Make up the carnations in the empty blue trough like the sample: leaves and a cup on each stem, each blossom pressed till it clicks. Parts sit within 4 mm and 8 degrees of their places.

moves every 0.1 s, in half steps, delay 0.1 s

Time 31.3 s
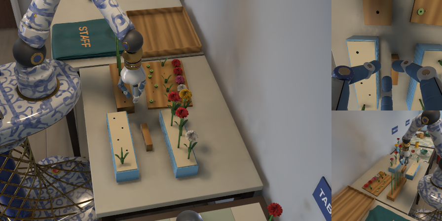C546 R487766534501600500595499468022t500481646i516509647m484510647e431651562

R522528606500524500500
R522528606502524500500e504534566
R520528604502524500500
R520530606502524500500
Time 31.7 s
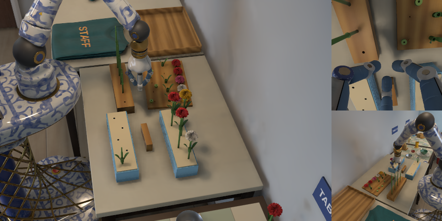C546 R491772554500600499589499454022t500481646i516509647m484510647e432656573

R522530606502522500500
R522528604502520500500
R520528600502518500500
R520530594502516500500
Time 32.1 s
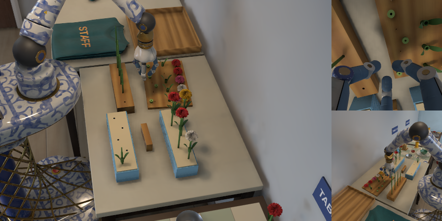C546 R495779580499600499579500438022t500481646i516509647m484510647e432668589

R516528578502510500500
R512524558500506498500
R508524530
R504528512
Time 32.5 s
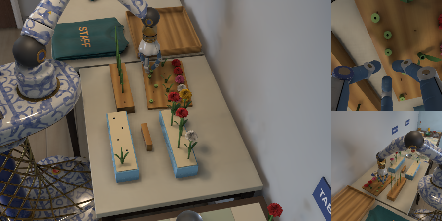C546 R498785595500600499574500433022t500481646i516509647m484510647e433675595

R502518502502500500500
R500506498
hold
hold
